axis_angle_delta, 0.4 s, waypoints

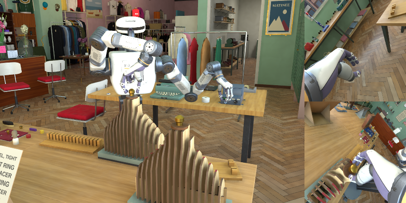R 557 -79 360, 0 1 -100, -36 -93 -1, 40, tips 15 19 124, 24 74 125, 7 74 125, -10 40 62, -22 40 56. L 284 546 207, 0 0 -100, -88 -47 0, 23, tips 15 -28 124, 23 -66 126, 6 -66 125, -10 -40 66, -22 -39 60. Base. Camera 1807 -250 637, -94 20 -26, 21 98 -1

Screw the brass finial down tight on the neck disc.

right position: 0.0 0.0 0.0; rotation: 0.00 -0.01 1.00 20.1; gripper: 4.0; thumb: 0.0 0.0 0.0; middle: 0.0 0.0 0.0; ring: 0.0 -0.1 0.3; little: 0.1 -0.1 0.4
left position: 0.0 0.0 0.0; gripper: 2.3; thumb: 0.0 0.1 0.0; index: -0.1 0.0 0.0; middle: 0.0 0.0 0.0; ring: 0.0 0.0 0.1; little: 0.0 0.0 0.0
base: 0.0 0.0 0.0
